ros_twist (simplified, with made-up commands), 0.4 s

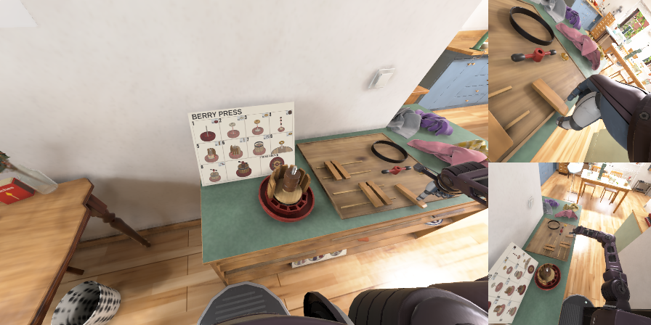R 309 -704 877, -2 1 -100, 29 -96 -1, 23, tips 13 15 105, 13 64 105, 5 37 62, -8 34 56, -18 33 50. Base. Camera 128 -19 1382, 67 -13 -73, -19 -98 0

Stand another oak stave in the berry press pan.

twist: {linear: {x: -0.016, y: -0.043, z: -0.021}, angular: {x: 0.01, y: -0.04, z: -0.19}}
gripper: {position: 0.023}
thumb: {thumb_x: 0.000, thumb_y: 0.000, thumb_z: 0.000}
index: {index_x: 0.000, index_y: 0.000, index_z: 0.000}
middle: {middle_x: 0.000, middle_y: 0.000, middle_z: 0.000}
ring: {ring_x: 0.000, ring_y: 0.000, ring_z: 0.000}
little: {little_x: 0.000, little_y: 0.000, little_z: 0.000}
cmd_vel: {linear: {x: 0.000, y: 0.000}, angular: {z: 0.000}}
